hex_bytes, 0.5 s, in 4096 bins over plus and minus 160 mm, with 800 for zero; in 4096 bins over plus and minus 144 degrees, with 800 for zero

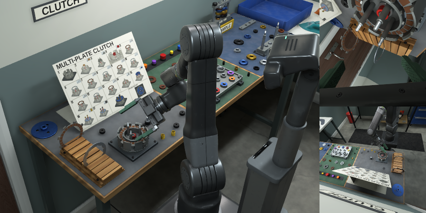R -87 948 1089, -82 51 -25, 53 53 -66, 110. Base. Camera 1945, 1 62 79, 100 -2 0

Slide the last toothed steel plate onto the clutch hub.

66E7B6A02745853614000800800800
